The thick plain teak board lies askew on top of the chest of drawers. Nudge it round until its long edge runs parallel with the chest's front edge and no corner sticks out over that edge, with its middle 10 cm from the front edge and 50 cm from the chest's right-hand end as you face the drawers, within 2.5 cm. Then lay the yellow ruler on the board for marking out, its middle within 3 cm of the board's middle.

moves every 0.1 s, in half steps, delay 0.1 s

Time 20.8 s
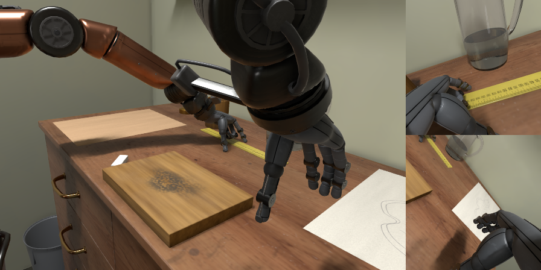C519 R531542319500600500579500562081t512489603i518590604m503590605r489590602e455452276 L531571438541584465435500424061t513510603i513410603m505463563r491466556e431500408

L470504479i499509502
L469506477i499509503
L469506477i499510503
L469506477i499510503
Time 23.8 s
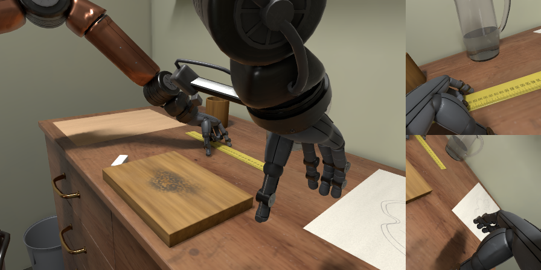C519 R531542319500600500579500562081t512489603i518590604m503590605r489590602e455452276 L521570431541584466435500424057t513511603i513418606m505463563r491466556e425487414

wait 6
L497506497t500493501i499505501
L497502497499502504500t500488498i499510492
L501496499508506511500t500485491i500512487
L504490501518510519500t500486487i500510486
L510484504522512520500t500491495i500499500
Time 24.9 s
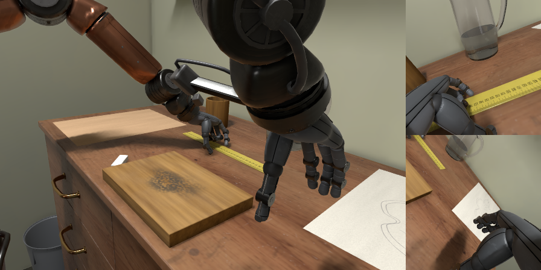C519 R531542319500600500579500562081t512489603i518590604m503590605r489590602e455452276 L521570431533589470432500427034t513494597i513431594m505463563r491466556e429486406

L511484509524514521500t500488497i501508499m500500498r500500498
L514490511525514523500t499501498i500501497m500501500r501500500e532530435
L514496511525514523500t500499499i501501499m500501500r501500500
L513500507524512521500t500491498i501508498m500500498r500500499
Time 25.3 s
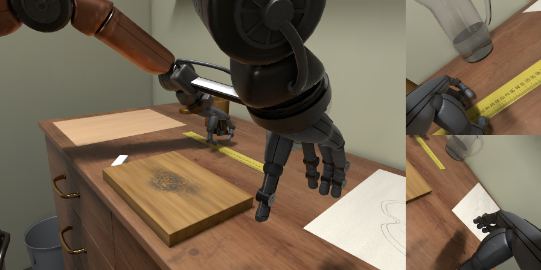C519 R531542319500600500579500562081t512489603i518590604m503590605r489590602e455452276 L523568433515598484424501435028t513489593i513433593m505464562r492466555e435491393

L508502509520510517500t500501497i500498498m499500500r499500500
L506502506514508511500t500504497m500500501
L503502506510504507500r500500501
L501502501t500503500
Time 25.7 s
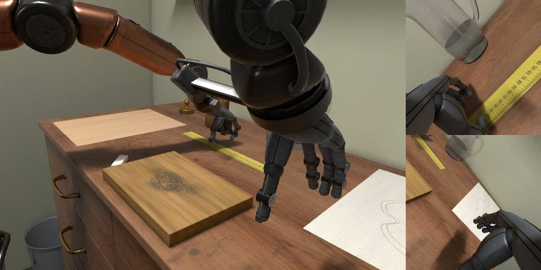C519 R531542319500600500579500562081t512489603i518590604m503590605r489590602e455452276 L525568435504600495420501439029t513489591i513432591m505464563r491466555e437498390

hold
hold
hold
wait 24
L492508497
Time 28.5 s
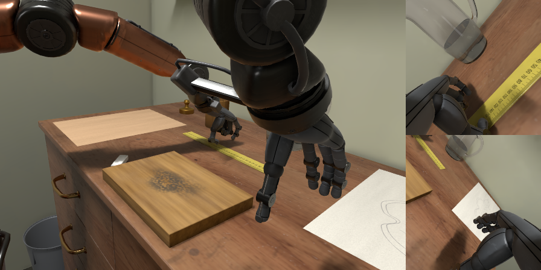C519 R531542319500600500579500562081t512489603i518590604m503590605r489590602e455452276 L525569435504600496420501439030t513490591i513431591m505464563r492466555e437498390

L486518494
L490522496500498500500
L496520499
L499518499
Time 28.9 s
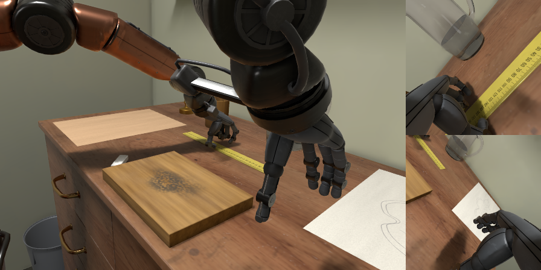C519 R531542319500600500579500562081t512489603i518590604m503590605r489590602e455452276 L523573434504600496421501439030t513490591i513431591m505464563r492466555e437498389

L500514500
L497514500t499500500
L499514501
hold
